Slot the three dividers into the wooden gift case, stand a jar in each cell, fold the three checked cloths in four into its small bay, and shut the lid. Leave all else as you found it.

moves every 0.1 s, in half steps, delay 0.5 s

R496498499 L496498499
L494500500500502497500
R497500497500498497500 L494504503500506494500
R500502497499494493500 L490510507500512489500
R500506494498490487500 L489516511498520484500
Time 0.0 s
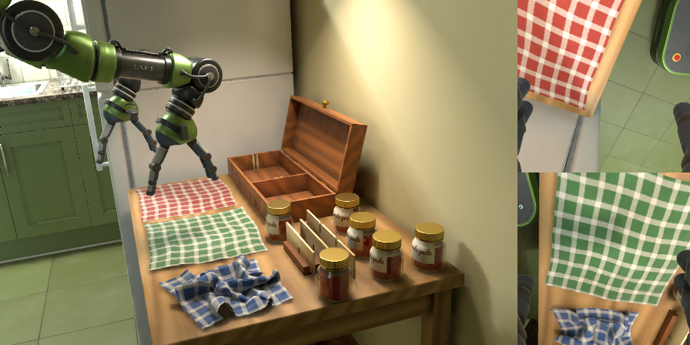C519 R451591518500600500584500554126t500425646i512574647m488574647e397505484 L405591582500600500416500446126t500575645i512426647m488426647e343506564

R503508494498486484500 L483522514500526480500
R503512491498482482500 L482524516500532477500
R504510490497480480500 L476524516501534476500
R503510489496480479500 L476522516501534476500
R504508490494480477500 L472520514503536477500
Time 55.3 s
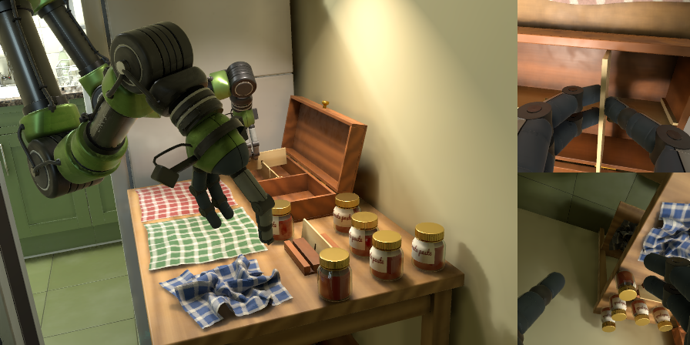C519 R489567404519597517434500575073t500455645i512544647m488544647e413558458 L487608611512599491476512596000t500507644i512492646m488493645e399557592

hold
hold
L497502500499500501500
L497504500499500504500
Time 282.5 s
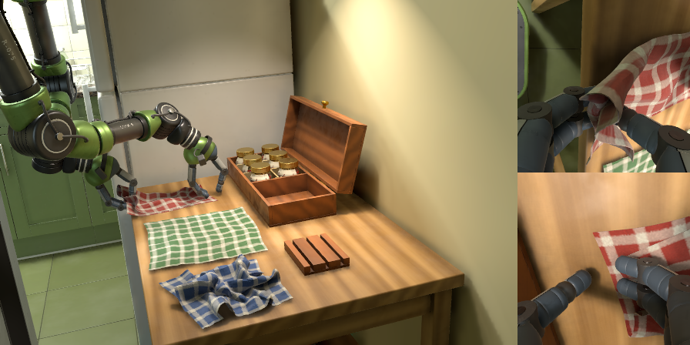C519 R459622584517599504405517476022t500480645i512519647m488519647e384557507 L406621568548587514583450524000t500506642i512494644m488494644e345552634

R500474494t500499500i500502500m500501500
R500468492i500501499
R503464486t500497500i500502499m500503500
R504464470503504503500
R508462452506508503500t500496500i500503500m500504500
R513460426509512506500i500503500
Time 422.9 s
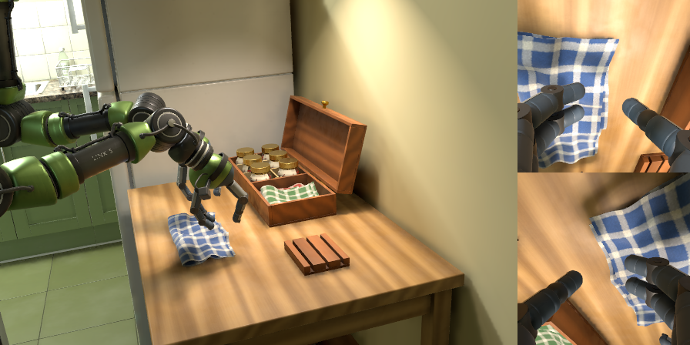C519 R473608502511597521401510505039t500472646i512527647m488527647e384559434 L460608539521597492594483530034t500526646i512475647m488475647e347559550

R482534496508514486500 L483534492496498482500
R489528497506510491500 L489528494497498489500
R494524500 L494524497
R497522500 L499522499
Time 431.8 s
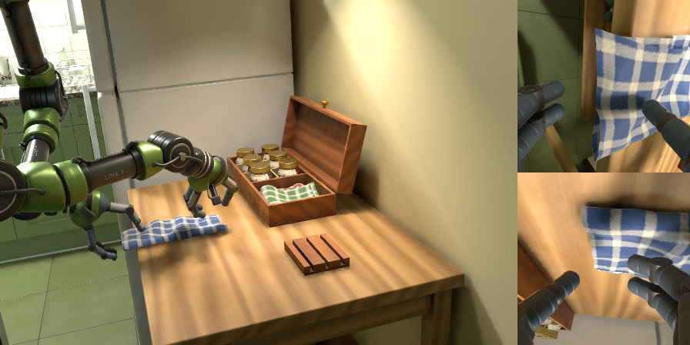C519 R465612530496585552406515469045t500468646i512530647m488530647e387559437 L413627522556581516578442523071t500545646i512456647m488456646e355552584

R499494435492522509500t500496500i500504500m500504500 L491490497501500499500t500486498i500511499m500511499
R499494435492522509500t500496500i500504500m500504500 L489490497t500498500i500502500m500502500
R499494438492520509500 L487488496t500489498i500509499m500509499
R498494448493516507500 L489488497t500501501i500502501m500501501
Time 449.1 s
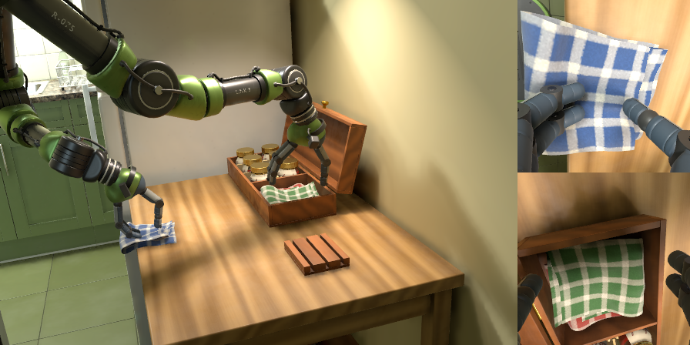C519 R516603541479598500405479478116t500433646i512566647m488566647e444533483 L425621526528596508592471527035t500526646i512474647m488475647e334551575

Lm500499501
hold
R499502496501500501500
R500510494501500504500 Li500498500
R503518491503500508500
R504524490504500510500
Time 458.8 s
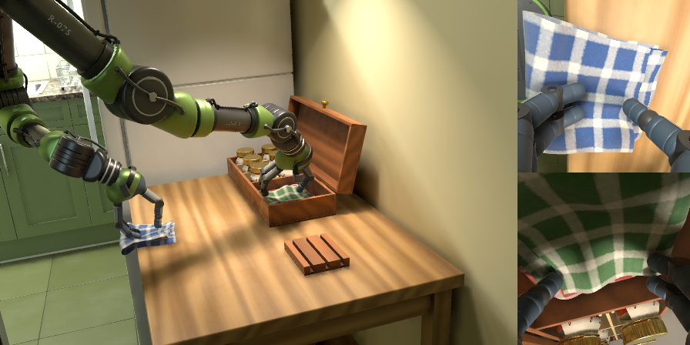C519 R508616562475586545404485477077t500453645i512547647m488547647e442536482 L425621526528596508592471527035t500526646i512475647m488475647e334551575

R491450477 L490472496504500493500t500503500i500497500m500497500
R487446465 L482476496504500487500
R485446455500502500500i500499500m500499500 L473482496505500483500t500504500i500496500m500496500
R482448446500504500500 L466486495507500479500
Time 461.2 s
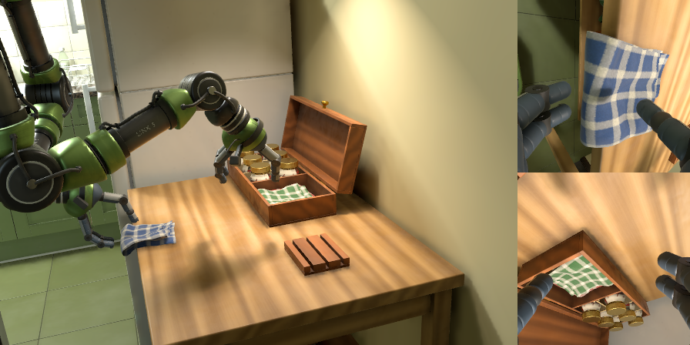C519 R487589514503590544402495517096t500444645i512556646m488556646e399559446 L410621524558580516576440522061t500540646i512462647m488462647e358551588

R481490459499512496500 L524498507501500496500t500495500i500504500m500504500
R488494478499506499500 Lt500486497i500511498m500511498
Lt500505501i500497501m500497501
hold
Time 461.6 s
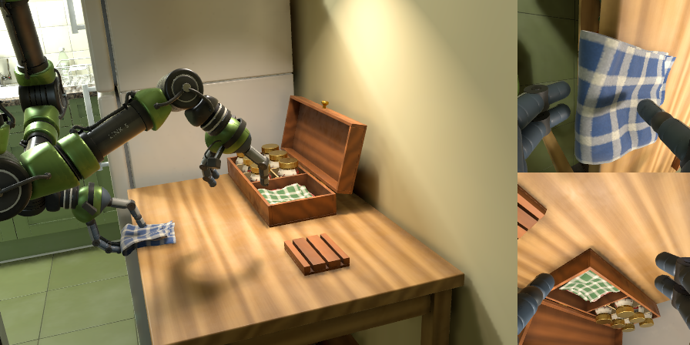C519 R482587502510590542404498529093t500445645i512555646m488555646e389560440 L415625525558580517577440523061t500540646i512461647m488461647e353551586

Li500494501m500494501
hold
hold
L500496500501500499500t500497500i500504500m500504500
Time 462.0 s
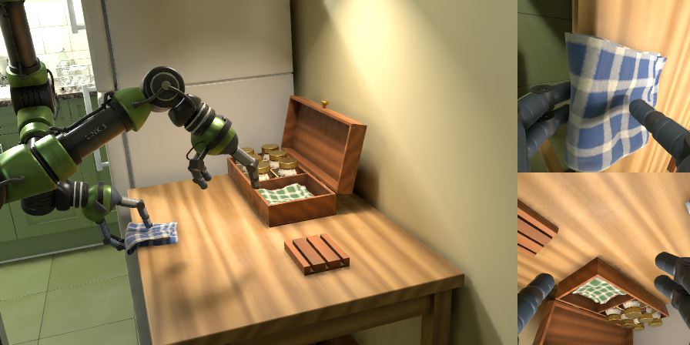C519 R478585494516590540407500536093t500445645i512554646m488555646e383559436 L419625526559579517576439522046t500531645i512468646m488468646e349551585

L501492499501500496500t500493499i500506499m500506499
L499490499501500493500t500497500i500503500m500503500
L496488499503500491500t500496499i500503499m500503499
L493486499503500491500t500487497i500510498m500510498
L491486497503500491500t500495500i500505500m500505500
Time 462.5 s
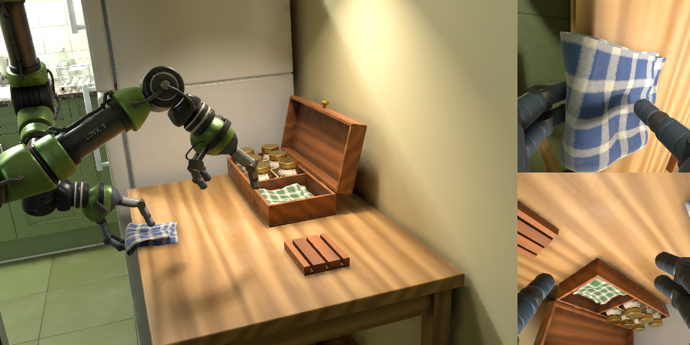C519 R478584494515590540407500536093t500445645i512554646m488555646e382559436 L420625527559579517576438522056t500537646i512464647m488464647e349551585

L493486496503500491500t500497501i500504501m500504501
L494486497503500491500t500499502i500503501m500503501
L499488499503500491500t500497501i500504501
L503488500503500491500t500496500i500505500m500505500
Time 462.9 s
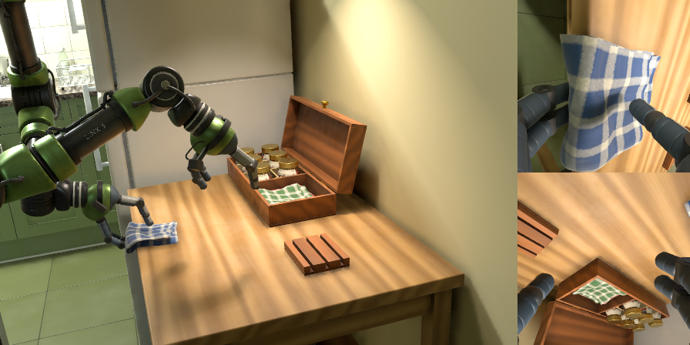C519 R478584494515590540407500536093t500445645i512554646m488555646e382559436 L420623526562577518574436522047t500532645i512468646m488468646e350551585

L504490501503500491500t500495500i500502500m500504500
L507492501503500491500t500494498i500506498m500505499
L509492503t500495498i500509498m500504499
L509494503501500493500t500496499m500503499
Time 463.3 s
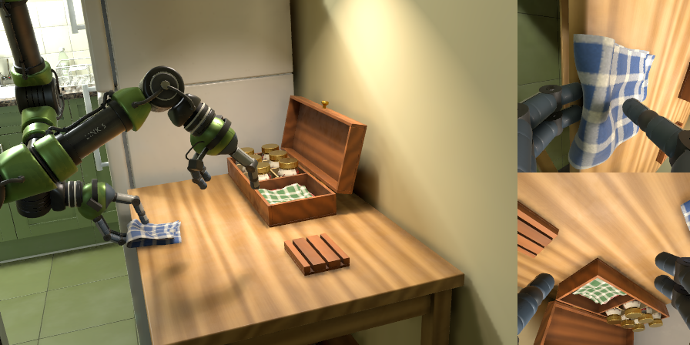C519 R478584494515590540407500536093t500445645i512554646m488555646e382559436 L419621526565573519570432521035t500526645i512474647m488474646e353551586

L507494501501500493500
L507496501503500491500t500499500
hold
L507498501i500515497
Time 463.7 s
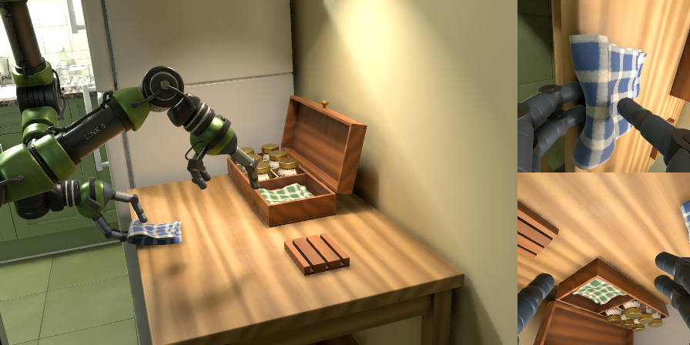C519 R478584494515590540407500536093t500445645i512554646m488555646e382559436 L419619526568570520567429520028t500520645i512472648m488478646e353551586

hold
hold
hold
hold
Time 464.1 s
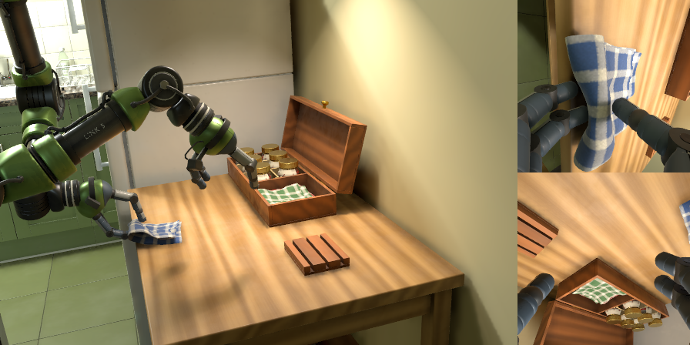C519 R478584494515590540407500536093t500445645i512554646m488555646e382559436 L420619526570568520565427520025t500516644i512468648m488481646e353552585

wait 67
L503496500
L500490500
L500486500
L500488500t500499500i500510498m500502500
L499490499t500497499i500505499m500503499
L499494499t500499502i500503501m500503501
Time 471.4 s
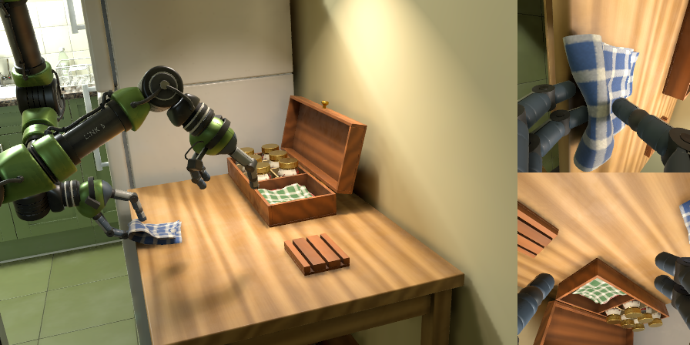C519 R478584494515590540407500536093t500445645i512554646m488555646e382559436 L420618527571568521565426519026t500516644i512466648m488481646e354552585

L500498500t500499502
Lt500499501i500502501m500502501
L501500501t500496500i500504500m500504500
L503498500t500495500i500505500m500505500
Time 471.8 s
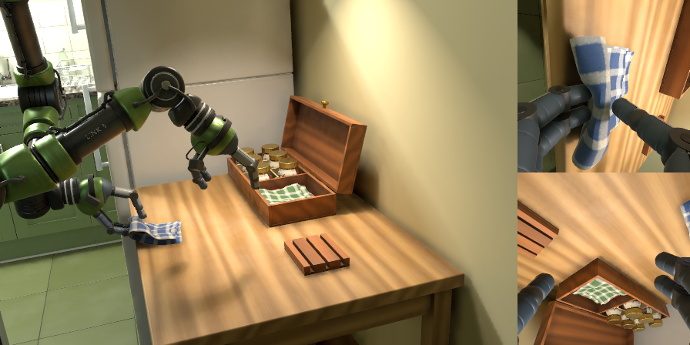C519 R479585494515590540407500536093t500445645i512554646m488555646e383559436 L420616527571567521564426519017t500516644i512482645m488482646e354551586

hold
Lt500496500i500504500m500504500
Lt500495500i500505500m500505500
Lt500495500i500505500
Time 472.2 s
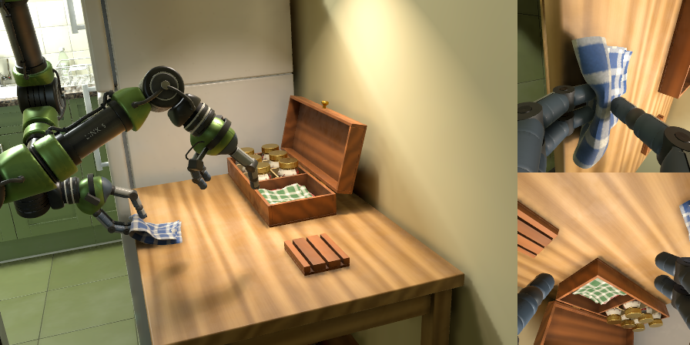C519 R478584494515590540407500536093t500445645i512554646m488555646e383559436 L420616527572567521564425519013t500514645i512485646m488484646e354551586

Lt500495500i500505500m500505500
Lt500494500i500506500m500506500
Lt500498499i500507499
Li500508499m500508499
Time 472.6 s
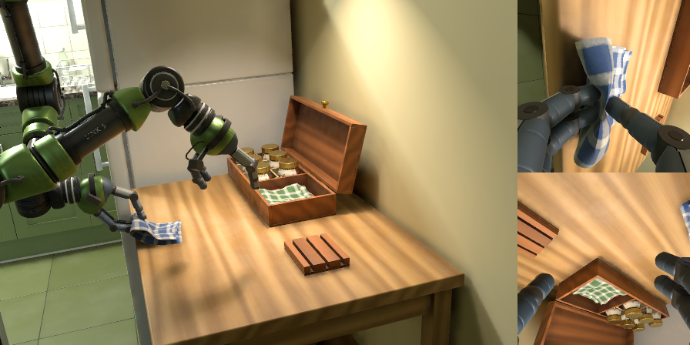C519 R478584494515590540407500536093t500445645i512554646m488555646e382559436 L421616527572567521564426519003t500509645i512490647m488489646e353551586

Lt500490496i500508497m500508497
Lt500478489i500515492m500515492
Lt500468481i500523487m500522487
Lt500465478i500526485m500526485
Lt500466478
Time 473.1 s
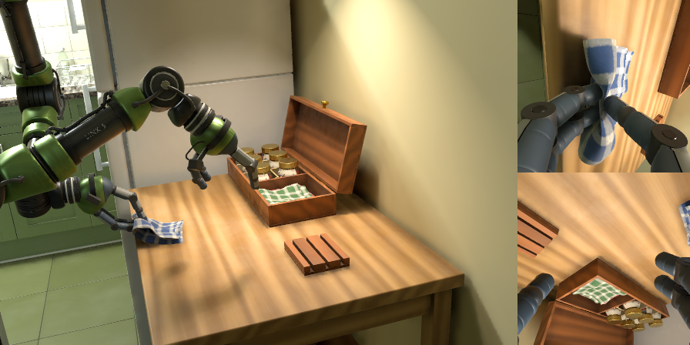C519 R478584494515590540407500536093t500445645i512554646m488555646e382559436 L421616527572567521564425519000t500509647i512492648m488492648e353551586

hold
L499498499
L500494500
L501488501
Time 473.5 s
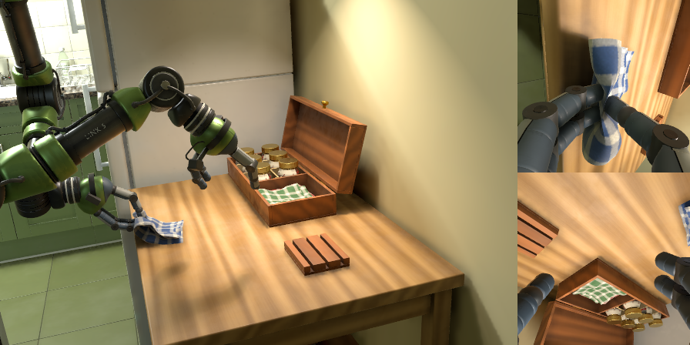C519 R478584494515590540407500536093t500445645i512554646m488555646e382559436 L421616527572567521564425519000t500508647i512493648m488492648e353551586

L504482501
L506474503
L507468501
L509466503
L510464501
L511462503
L516460504
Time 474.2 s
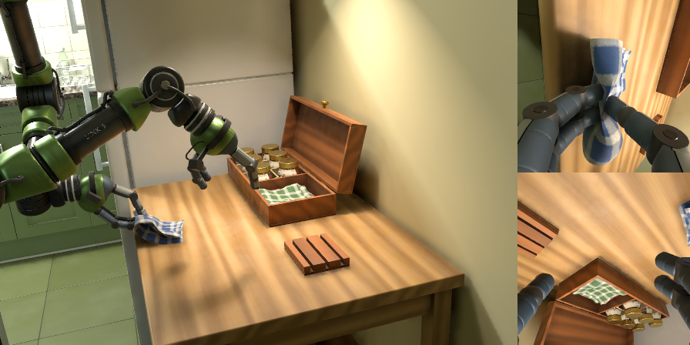C519 R478584494515590540407500536093t500445645i512554646m488555646e382559436 L421615527571567521564426519000t500508647i512493648m488492648e352551586

L520460505500498500500
L527458507
L531456508500498500500
L535456509500498500500
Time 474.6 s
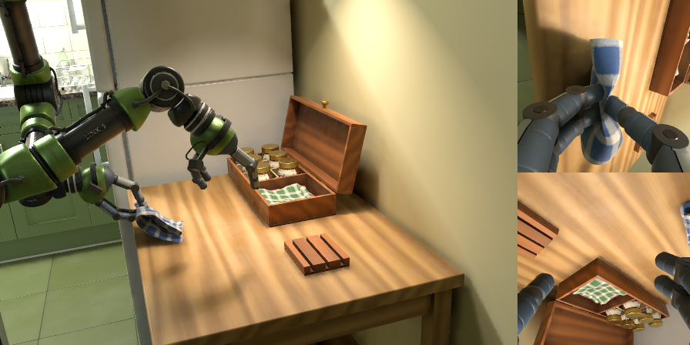C519 R478584494515590540407500536093t500445645i512554646m488555646e382559436 L423609528571567521564426519000t500508647i512493648m488492648e350550588

L535456509500498500500
L537456511500498500500
L537456511500498500500
L538458512500498500500
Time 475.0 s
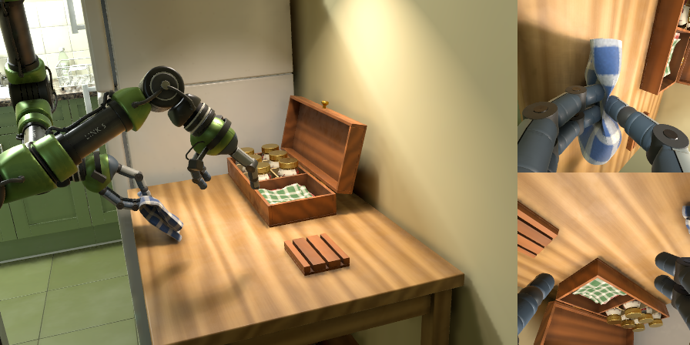C519 R478584494515590540407500536093t500445645i512554646m488555646e382559436 L426603528571567521564426519000t500508647i512493648m488492648e346549588

L541462512500498500500
L545466514500496500500
L551474514
L555480515499496501500
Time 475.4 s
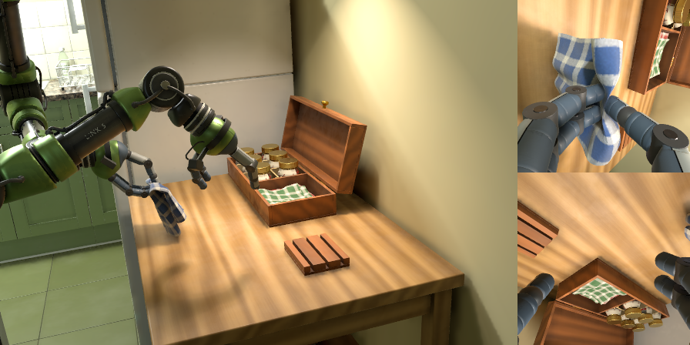C519 R478584494515590540407500536093t500445645i512554646m488555646e382559436 L432596530570568522565426520000t500508647i512493648m488492648e339549586

L557486516
L560488516
L560488516500498500500
L561488518500498500500
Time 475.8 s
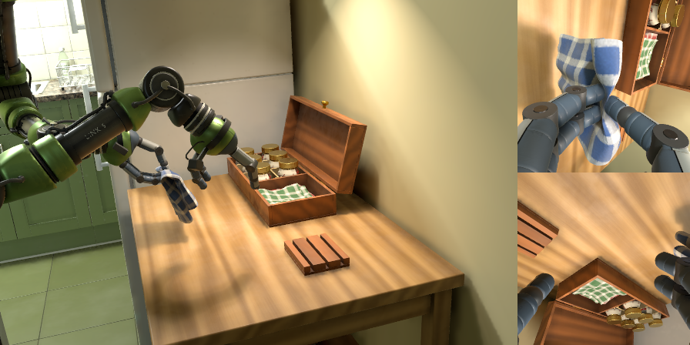C519 R478584494515590540407500536093t500445645i512554646m488555646e382559436 L439590532570568523565427521000t500508647i512493648m488492648e334549581

L560488519499496501500
L560490519
L558490518
L558490518501498501500
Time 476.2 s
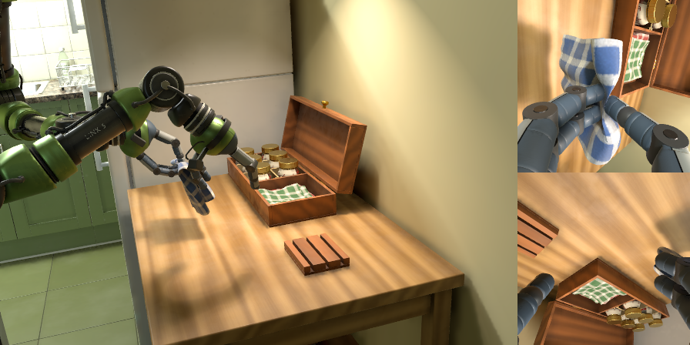C519 R478584494515590540407500536093t500445645i512554646m488555646e382559436 L448587535568569524565428523000t500508647i512493648m488492648e332552572

L557490516501498501500
L551490514
L540492511499498501500
L528492508
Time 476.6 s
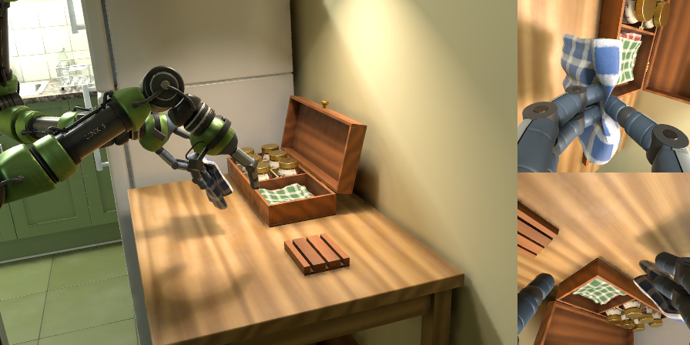C519 R478584494515590540407500536093t500445645i512554646m488555646e382559436 L458585538568570524565428524000t500508647i512493648m488492648e335555563

L517496505
hold
hold
hold
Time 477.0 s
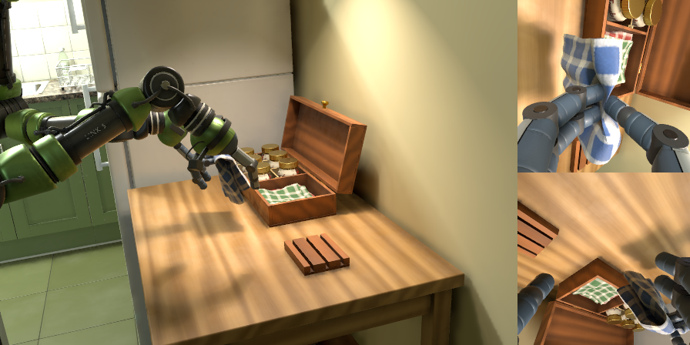C519 R478584494515590540407500536093t500445645i512554646m488555646e382559436 L468584541567570525566429525000t500508647i512493648m488492648e340557557

L497498500
hold
hold
L496498499
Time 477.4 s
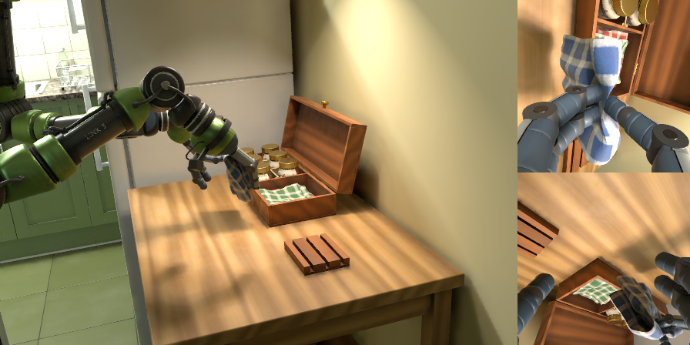C519 R479585494515590540407500536093t500445645i512554646m488555646e382559436 L472583542566571525566429526000t500508647i512493648m488492648e343558555

hold
hold
L497498500
hold
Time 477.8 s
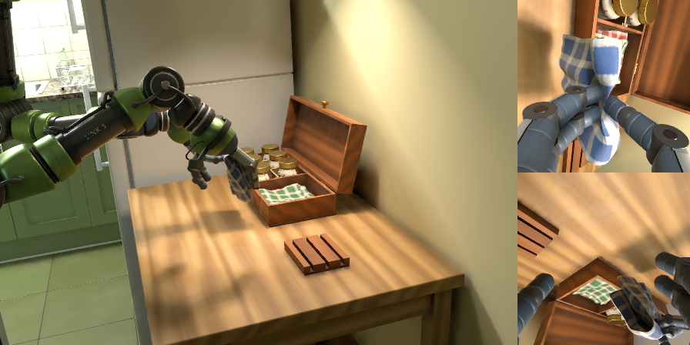C519 R479585494515590540407500536093t500445645i512554646m488555646e382559436 L472583542566571525566429526000t500508647i512493648m488492648e343558555

hold
L509498503
L520498508500498500500
L537496514
L548496519
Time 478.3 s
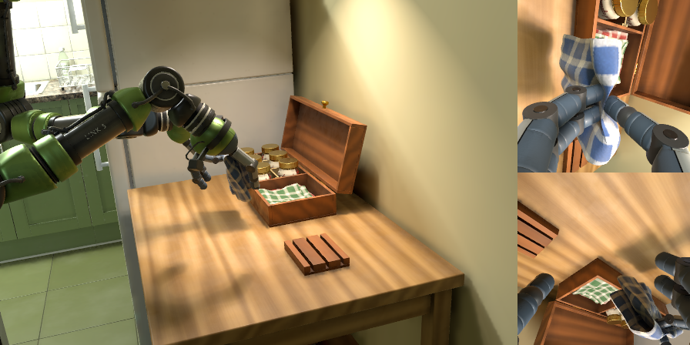C519 R479584494515590540407500536093t500445645i512554646m488555646e382559436 L472583542566571525566429526000t500508647i512493648m488492648e343558555

L558494521
L560494522
L560494522500498500500
L557494522
L557494522
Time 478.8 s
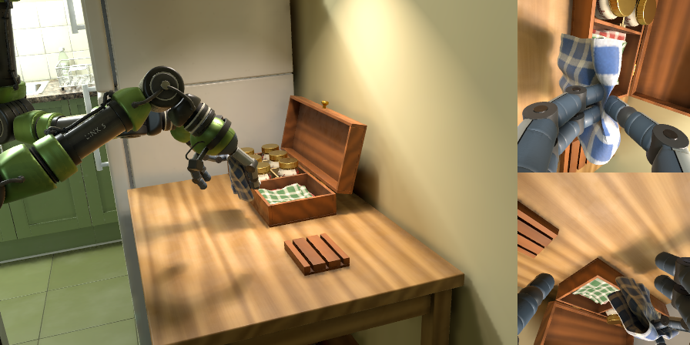C519 R478584494515590540407500536093t500445645i512554646m488555646e382559436 L474583543566571526566429526000t500508647i512493648m488492648e345558554

L555496521
L554498519
L551500516
L550502515
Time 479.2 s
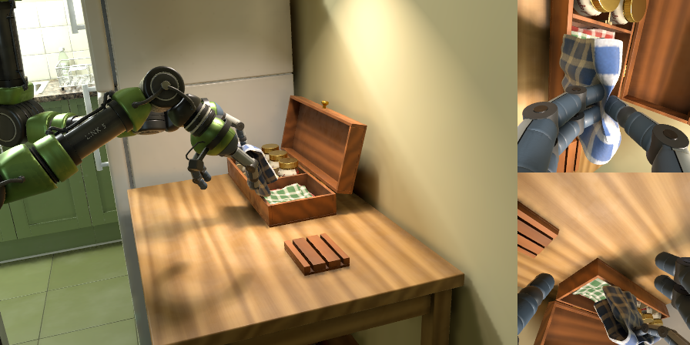C519 R479585494515590540407500536093t500445645i512554646m488555646e382559436 L484583546565571526566430526000t500508647i512493648m488492648e353559550

L550502515
L550502515
L550502515
L548502514
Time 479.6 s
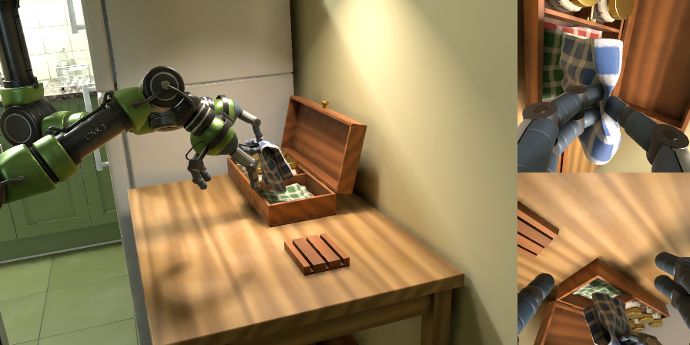C519 R479584494515590540407500536093t500445645i512554646m488555646e382559436 L494582550565571526566430527000t500508647i512493648m488492648e361560548

L547502515
L547502515
L544504515
L536510512
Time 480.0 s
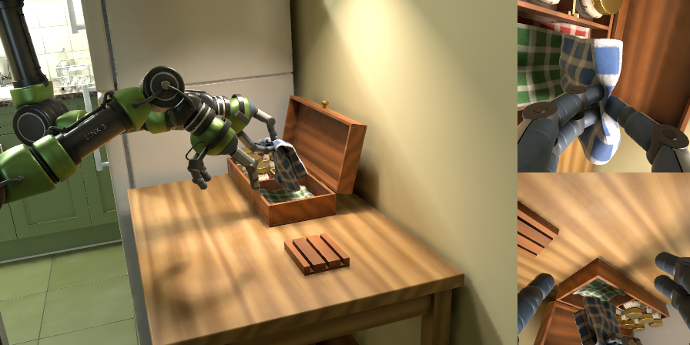C519 R479584494515590540407500536093t500445645i512554646m488555646e382559436 L503583552565571526566430527000t500508647i512493648m488492648e369559546

L526516508
L516522504
L511524503
L509526503
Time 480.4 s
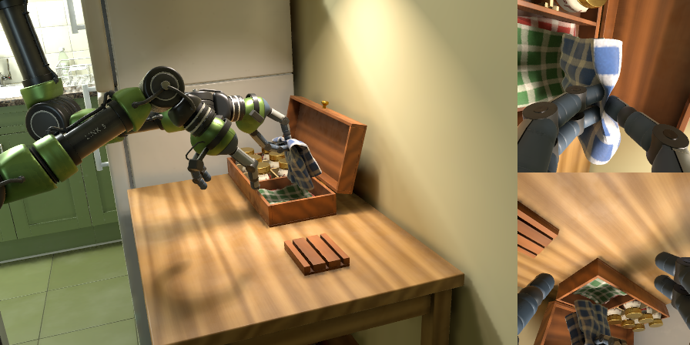C519 R479585494515590540407500536093t500445645i512554646m488555646e382559436 L511584555565571526566430527000t500508647i512493648m488492648e377558546

L506526503
L501524501
L497522500
L490518499
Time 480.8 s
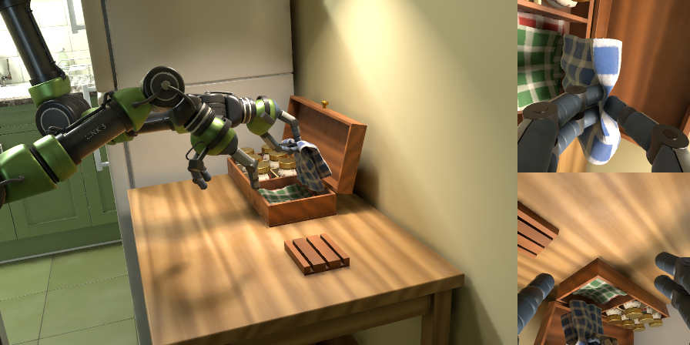C519 R479585494515590540407500536093t500445645i512554646m488555646e382559436 L516586556565571526566430527000t500508647i512493648m488492648e382557546

L484516496
L479514493
L476512493
L476512493
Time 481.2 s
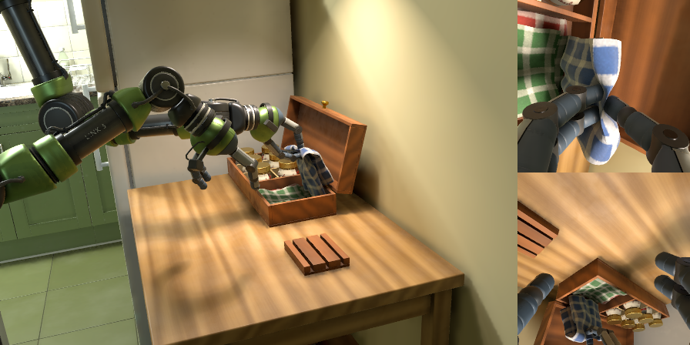C519 R479585494515590540407500536093t500445645i512554646m488555646e382559436 L518590557565571526566430527000t500508647i512493648m488492648e384557546

L477512495
L479514493
L477516495
L479516493
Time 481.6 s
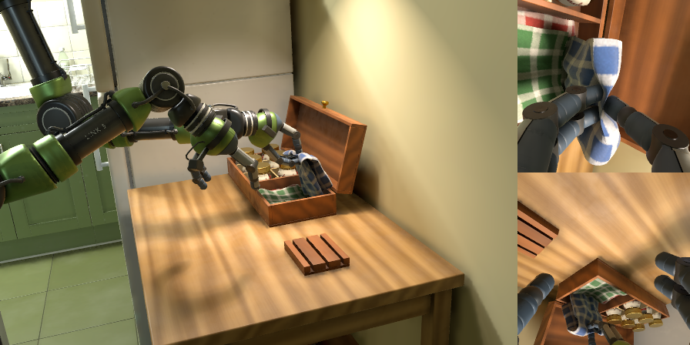C519 R479585494515590540407500536093t500445645i512554646m488555646e382559436 L516594556565571526566430527000t500508647i512493648m488492648e382557546

L480516495
hold
L490506499
hold
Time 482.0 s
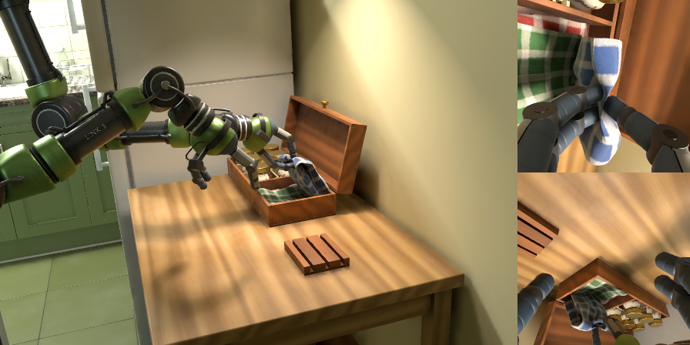C519 R478584494515590540407500536093t500445645i512554646m488555646e382559436 L513596555565571526566429527000t500508647i512493648m488492648e379558546

hold
hold
hold
hold
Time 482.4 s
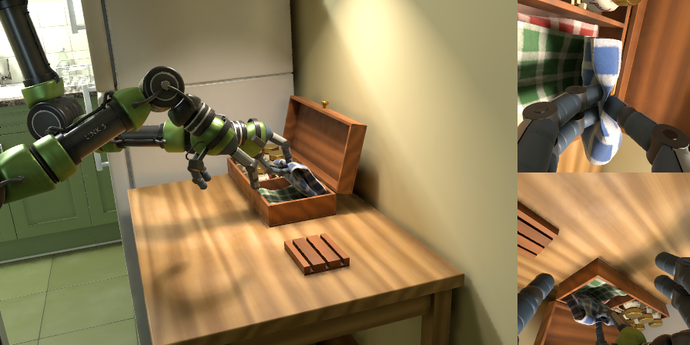C519 R478584494515590540407500536093t500445645i512554646m488555646e382559436 L510599554565571526566429527000t500508647i512493648m488492648e377558546

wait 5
L496502499
L491506497
L484512496499500501500
L480514495
L480514495
L480514495500500503500
L483516495
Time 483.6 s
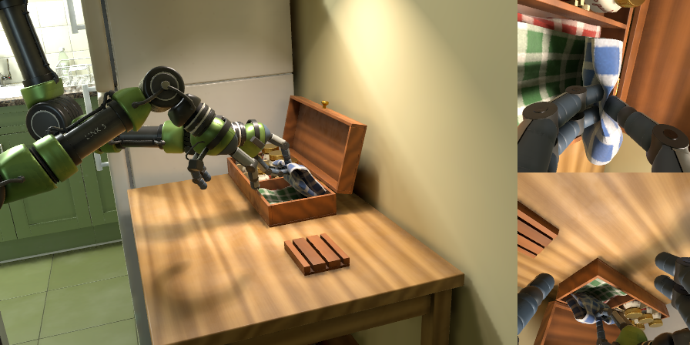C519 R479585494515590540407500536093t500445645i512554646m488555646e382559436 L509599554565571526566429527000t500508647i512493648m488492648e376558546

L483516495499500504500
L484516496
L484514496499500504500
L487510496
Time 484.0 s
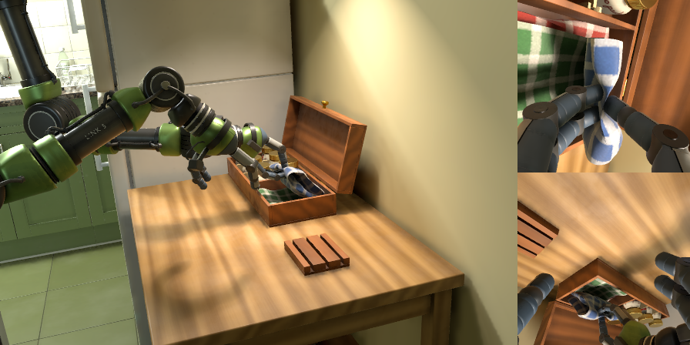C519 R479584494515590540407500536093t500445645i512554646m488555646e382559436 L507601554565572526566430527000t500508647i512493648m488492648e374559546

L489508497499500504500
L493504499
hold
hold
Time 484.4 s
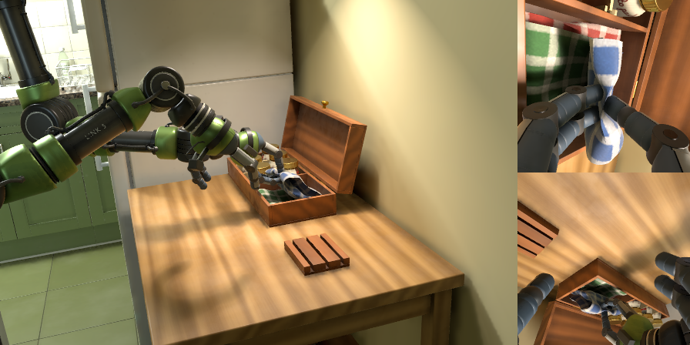C519 R479585494515590540407500536093t500445645i512554646m488555646e382559436 L504604553563573526567432527000t500508647i512493648m488492648e373559546

hold
Lt500470481i500523487m500524487
Lt500484490i500511493m500512493
Lt500502497i500496498m500497497
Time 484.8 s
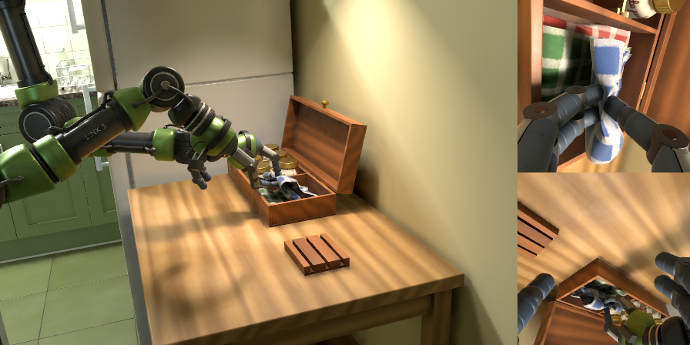C519 R478584494515590540407500536093t500445645i512554646m488555646e382559436 L502606552562574525569433528000t500508647i512493648m488492648e372559546

Lt500509499i500491499m500492499
Lt500510500i500490500m500491500
Lt500509501
Lt500503500i500497500m500497500
hold
Lt500506500i500494500m500494500
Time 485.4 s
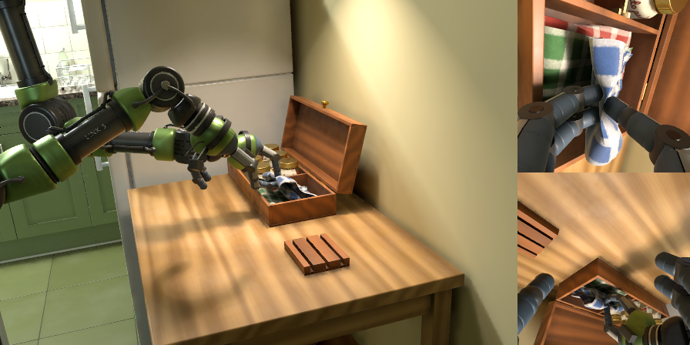C519 R479584494515590540407500536093t500445645i512554646m488555646e382559436 L502606552562575525569433528000t500509645i512491646m488491646e372559546

Lt500506500
hold
hold
L499496499t500502500i500498500m500498500
hold
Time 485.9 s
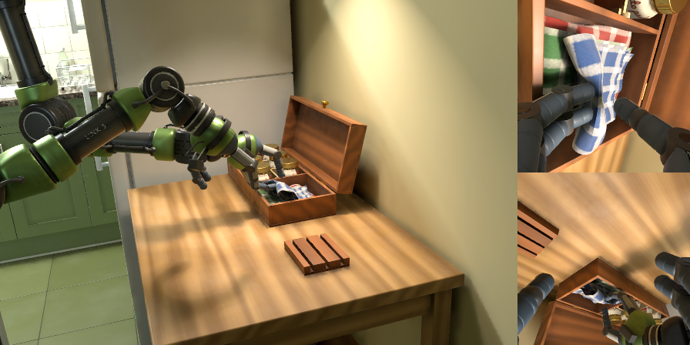C519 R479585494515590540407500536093t500445645i512554646m488555646e382559436 L502606552562575525569433528017t500518645i512483646m488483647e372559546

L496496499
L493496499m500499500
L486496497t500501500i500499500m500499500
L480496495
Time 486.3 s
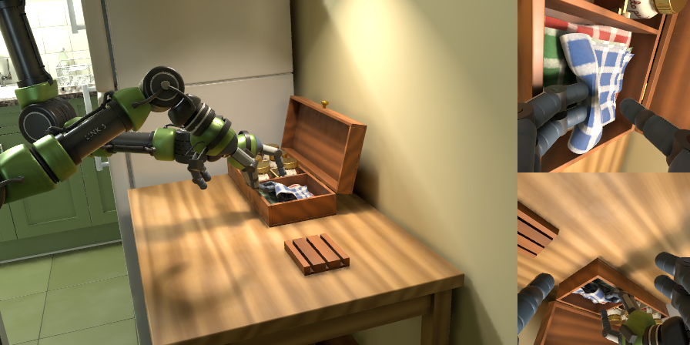C519 R479585494515590540407500536093t500445645i512554646m488555646e382559436 L502606552562575525569433528029t500524645i512477646m488478647e372559546

L474496495m500499500
L473496493
L473496493i500499500
L473496490
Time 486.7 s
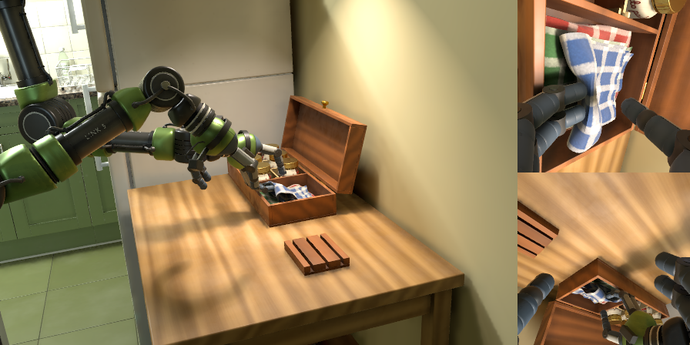C519 R479585494515590540407500536093t500445645i512554646m488555646e382559436 L502605552562575525569433528032t500525645i512476647m488476647e372559546

L472496492t500501500i500499500m500499500
L472490492
L469486495t500501500i500499500m500499500
L467480496t500501500m500499500
